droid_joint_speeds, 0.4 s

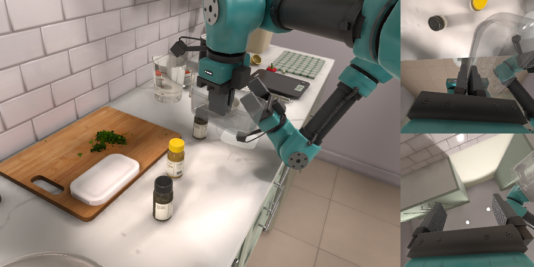R joints -6 40 121 -20 -110 -16, 667 -186 212, 69 18 70, -25 97 0, 94. L joints -29 36 70 -15 82 24, 647 46 271, -1 -5 -100, -15 -99 5, 7. Camera 415 563 566, 39 -74 -54, -85 -51 10

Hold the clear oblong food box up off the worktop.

[-0.30, 0.19, -0.24, 0.26, 0.07, -0.09, 0.00, -0.30, 0.15, -0.34, 0.06, 0.20, 1.01, 0.95]
